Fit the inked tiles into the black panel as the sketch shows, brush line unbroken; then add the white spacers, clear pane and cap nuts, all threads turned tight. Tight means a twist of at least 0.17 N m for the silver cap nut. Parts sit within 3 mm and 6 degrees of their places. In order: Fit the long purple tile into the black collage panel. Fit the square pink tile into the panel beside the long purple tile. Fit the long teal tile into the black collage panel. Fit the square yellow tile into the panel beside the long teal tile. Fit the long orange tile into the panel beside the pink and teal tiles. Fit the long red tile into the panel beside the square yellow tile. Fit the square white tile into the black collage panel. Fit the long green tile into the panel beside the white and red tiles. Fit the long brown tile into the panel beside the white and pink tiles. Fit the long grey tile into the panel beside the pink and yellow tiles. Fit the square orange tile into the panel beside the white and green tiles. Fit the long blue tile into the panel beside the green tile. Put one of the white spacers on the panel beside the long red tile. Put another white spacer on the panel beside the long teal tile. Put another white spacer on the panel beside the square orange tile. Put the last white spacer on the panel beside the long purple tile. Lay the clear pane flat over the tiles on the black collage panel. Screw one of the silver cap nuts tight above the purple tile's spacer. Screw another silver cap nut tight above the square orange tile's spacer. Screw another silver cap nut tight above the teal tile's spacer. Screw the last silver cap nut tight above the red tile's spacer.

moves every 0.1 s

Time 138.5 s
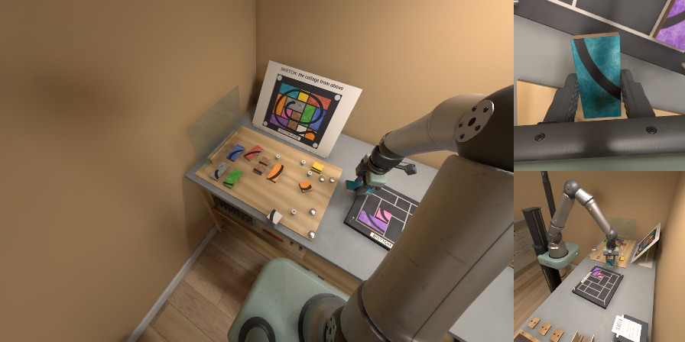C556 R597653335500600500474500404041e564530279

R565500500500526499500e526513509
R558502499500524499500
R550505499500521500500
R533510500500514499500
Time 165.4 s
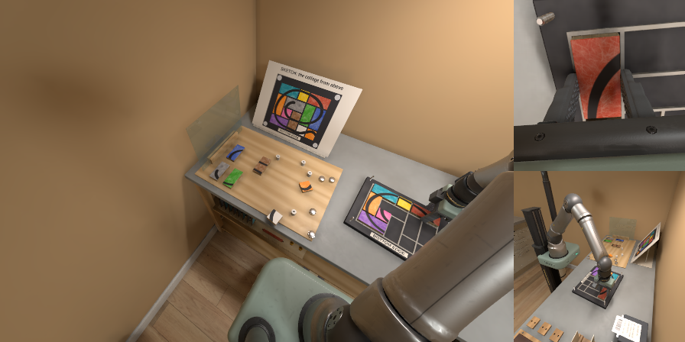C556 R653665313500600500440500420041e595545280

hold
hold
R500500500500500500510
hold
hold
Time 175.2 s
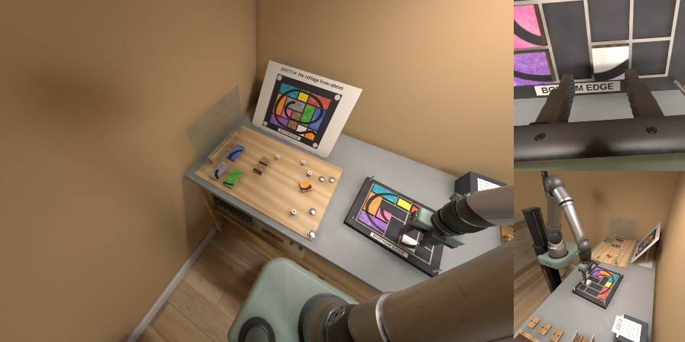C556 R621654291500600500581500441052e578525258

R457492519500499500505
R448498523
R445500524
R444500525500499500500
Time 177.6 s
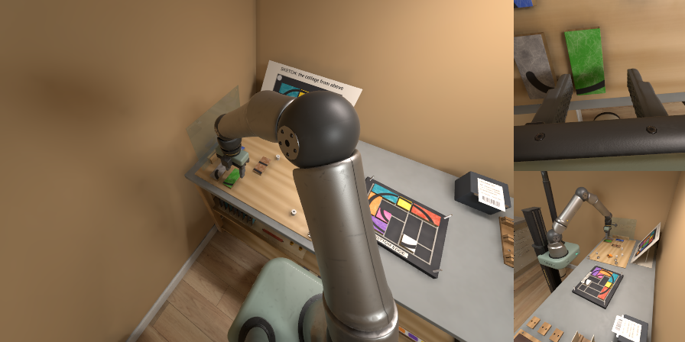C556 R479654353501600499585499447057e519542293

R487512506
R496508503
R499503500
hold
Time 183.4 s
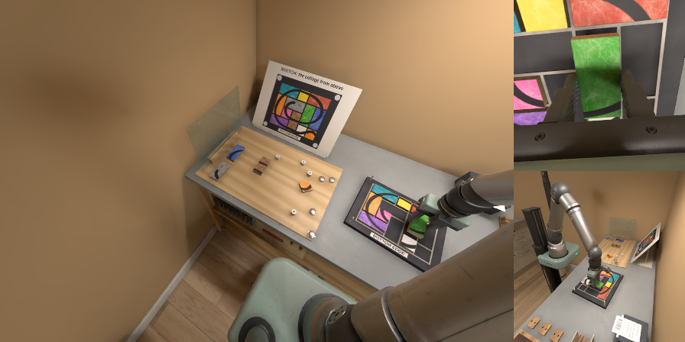C556 R637658303501600500579500439041e589533265

R500507500
R500514500500499500500
R501514500
R501510500
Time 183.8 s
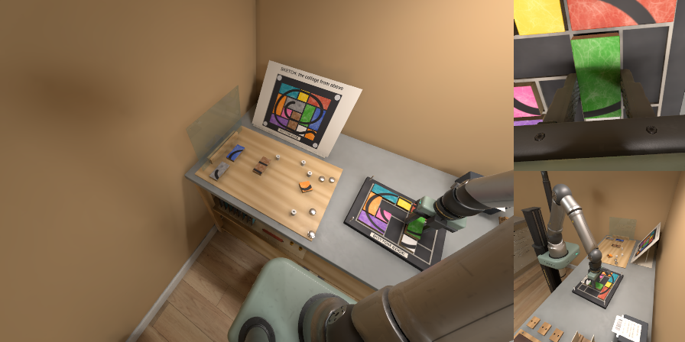C556 R637663303500600500580500440041e591535267

R500507499
R500505500
R500502500
hold
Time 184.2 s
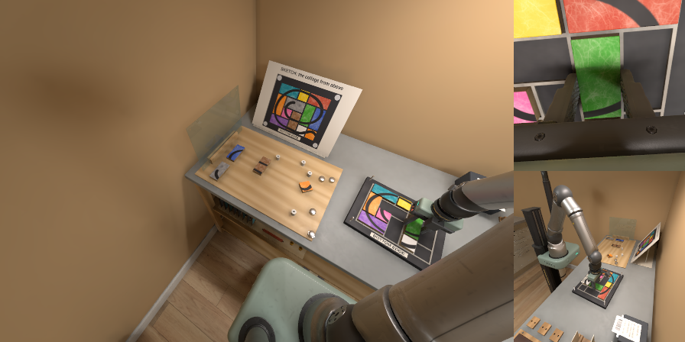C556 R637665303500600500580500440041e592536268

hold
R500500500500500500510
hold
hold
hold
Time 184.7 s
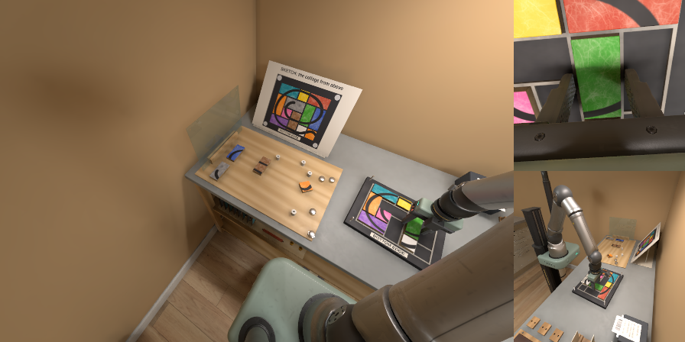C556 R637665303500600500580500440051e592536268

R500495500
R500486500
R495478502500498500500
R487473507500495500500
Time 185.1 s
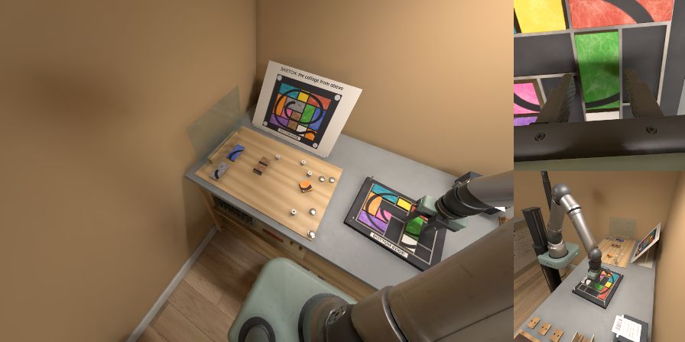C556 R636660303500600500581500441051e589533266

R474477514500490500540
R459489521500485500540
R448498527499481501535
R443500530499479501500
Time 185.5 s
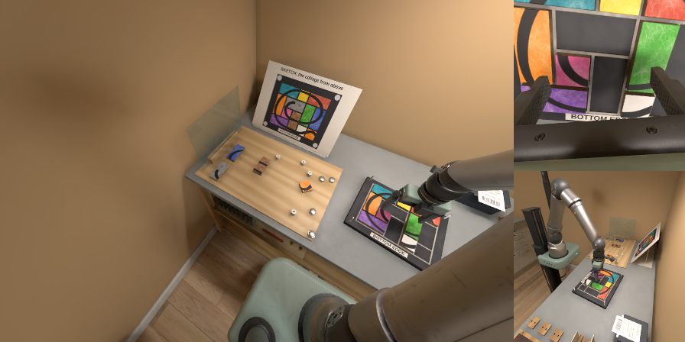C556 R620653312500600500591500459104e579528265

R442500530500479500500
R443500530500480500500
R442500530500480501500
R442500530500479501500
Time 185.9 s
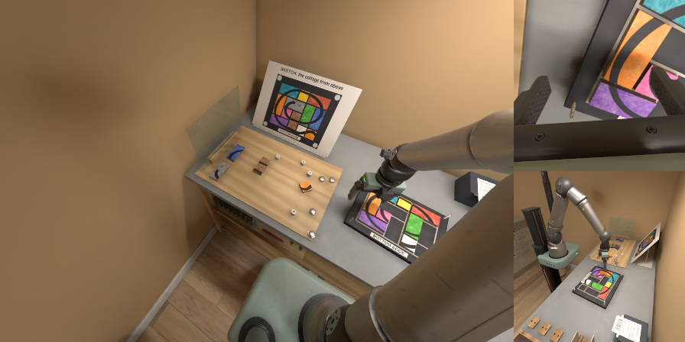C556 R594653325500600499600500490104e571527270

R442500530500479500500
R442500531500479500500
R442500530500480501500
R442500530501479501500
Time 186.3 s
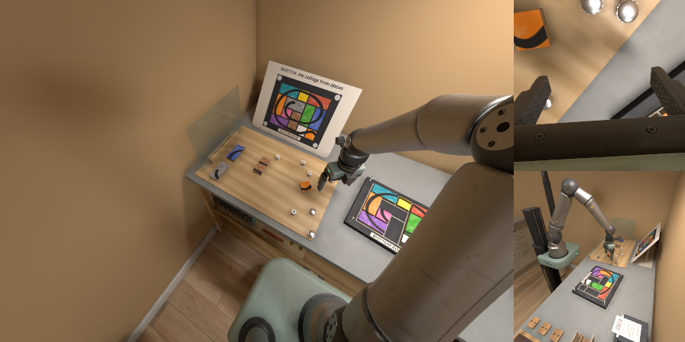C556 R568653339500600499597500522104e564529277

R442500530501479500500
R442500530500479500500
R442500530500479500500
R442500530500480501500
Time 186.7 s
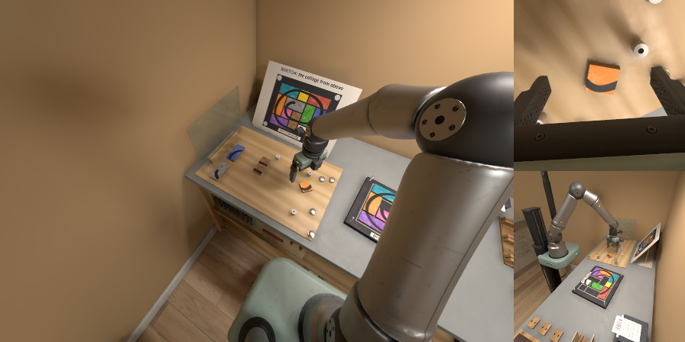C556 R542653352501600500585500553104e556534287

R442500530500480501500
R443501530500479500500
R445501529501480500500
R450501526501482501500
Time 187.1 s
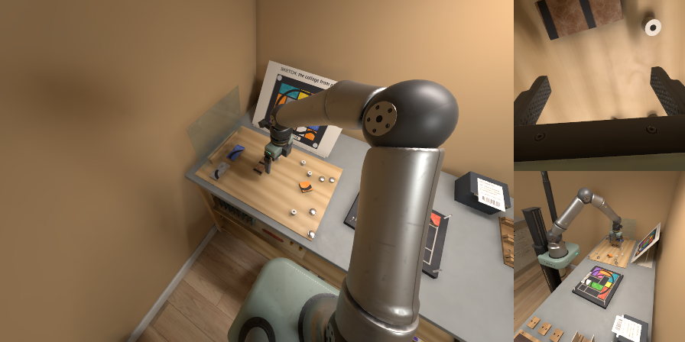C556 R517653365501600499564500576104e548542299

R463505519501486501500
R479511511501492500500
R490511505500496500500
R497506502
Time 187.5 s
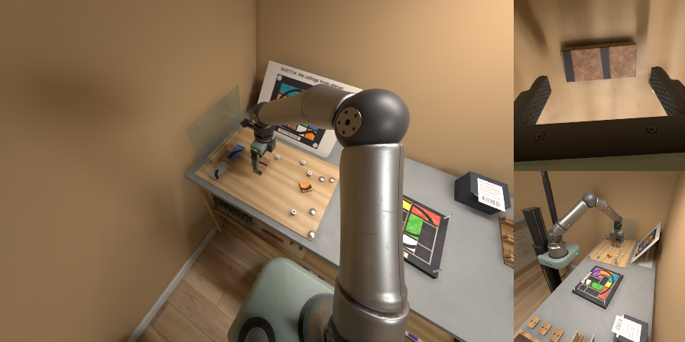C556 R506657371500600500552500585104e543549305

hold
hold
hold
R501509500
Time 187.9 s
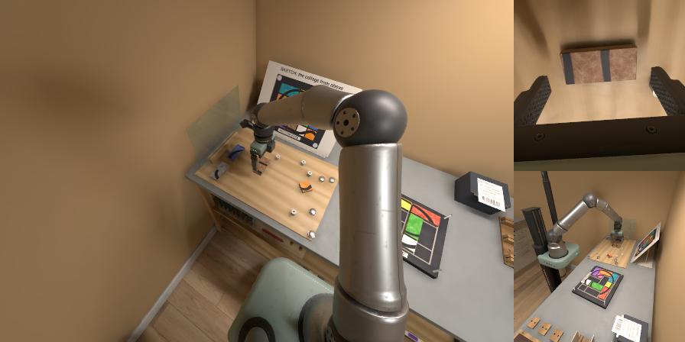C556 R506657371500600500552500585104e543550305

R501519500
R500522500
R500519499
R500512500
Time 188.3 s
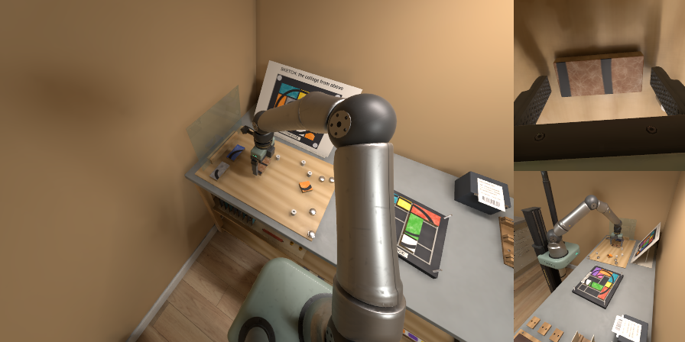C556 R506666371500600500552500585104e542553308

R500507500
hold
hold
R500500500500500500473
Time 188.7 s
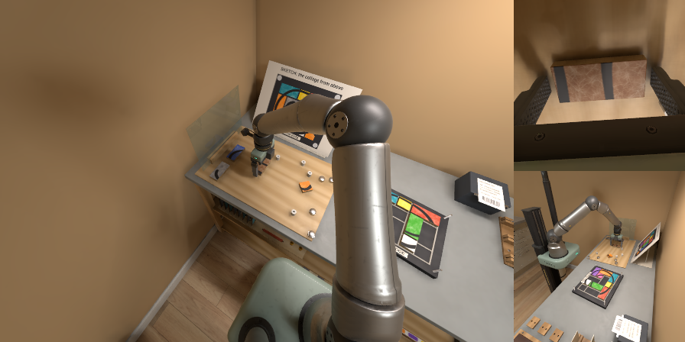C556 R506668371500600500552500585104e542554309

hold
hold
hold
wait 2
R500490500
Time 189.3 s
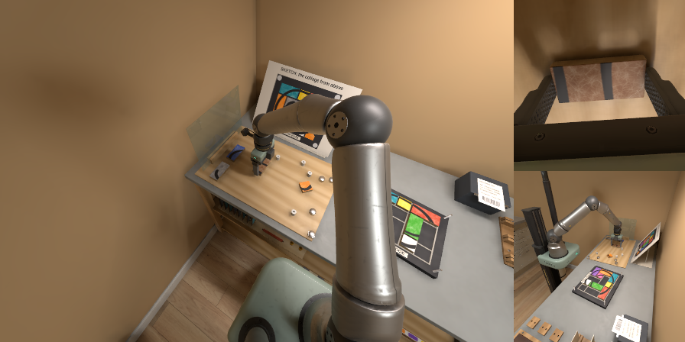C556 R506668371500600500552500585089e542554309

R502480500
R509471495
R518467489500501500500
R533476479
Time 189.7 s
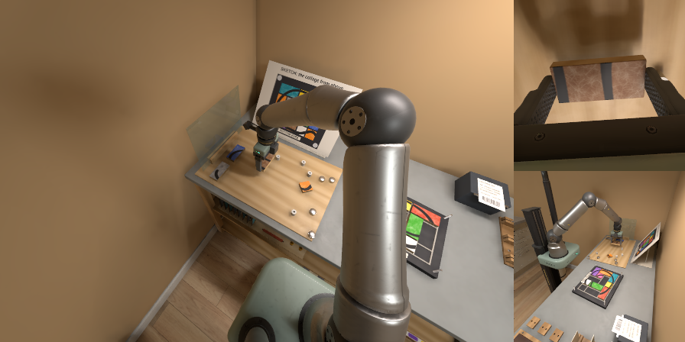C556 R510656369500600500553500585089e545546303

R546490471500501500500
R553498468500502500500
R555499466499502500500
R556500466
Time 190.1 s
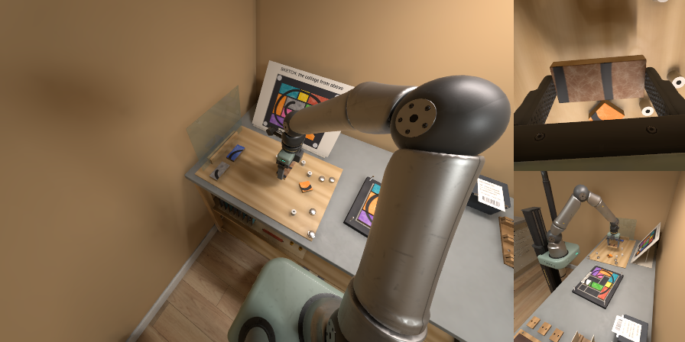C556 R532653355500600500555500584089e556536290

R556500466500501500500
R556500465
R556500465499502500500
R556500465
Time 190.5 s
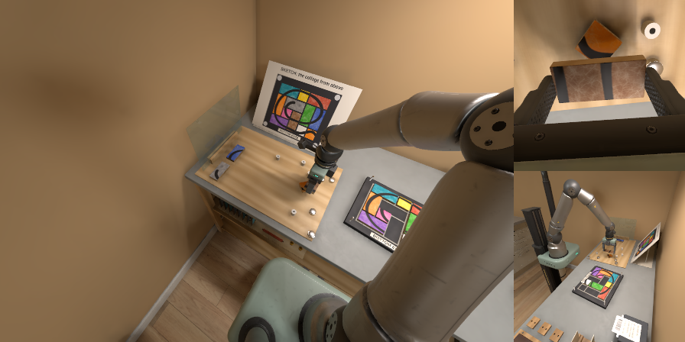C556 R557653340499600500556500583089e566529277

R556500466
R556500466500501499500
R556500466500502499500
R556499465
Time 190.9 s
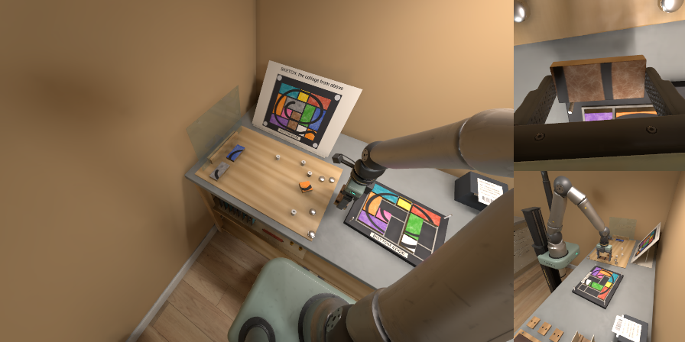C556 R582653324500600500558500582089e573526266

R556500465499501500500
R556500466499502500500
R555500467
R551502469500501499500
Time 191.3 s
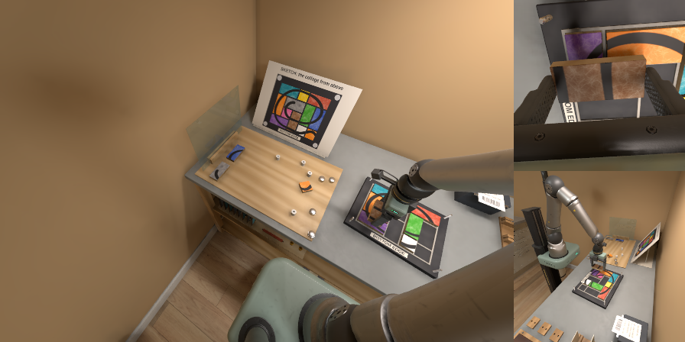C556 R607653309499600499559501580089e580526257

R543505473500501499500
R528510482500501500500
R515514491500501500500
R506510498
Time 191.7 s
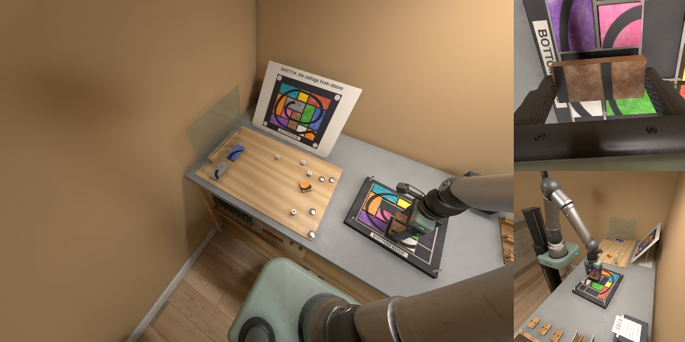C556 R620657300499600500561501580089e587528254

hold
R499500500
hold
hold
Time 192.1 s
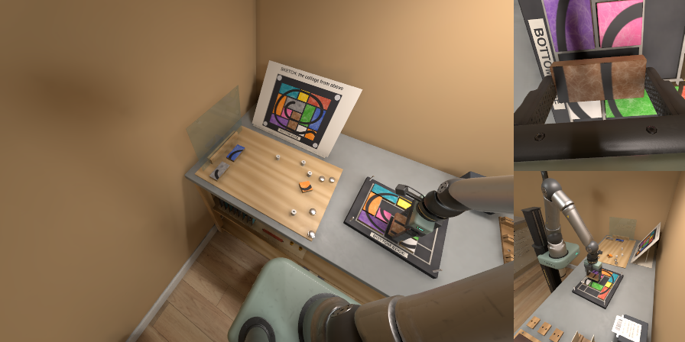C556 R620658300500600500561500580089e588528255

hold
R500507500
R501514500
R501514500
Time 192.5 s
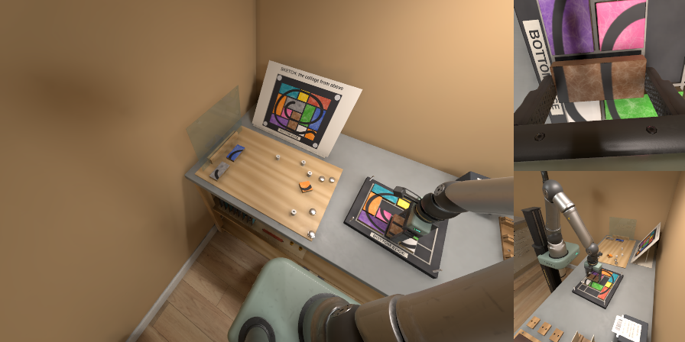C556 R620662300500600500561501580089e590530256

R500510500
R500507500
R500505500
hold
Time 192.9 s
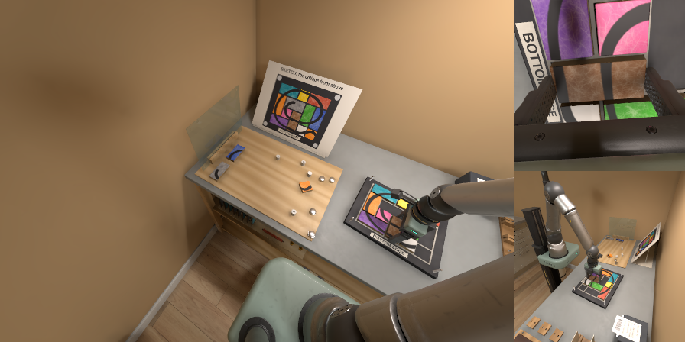C556 R620665300500600500561500580089e592532258

hold
hold
R500500500500500500510
hold
hold
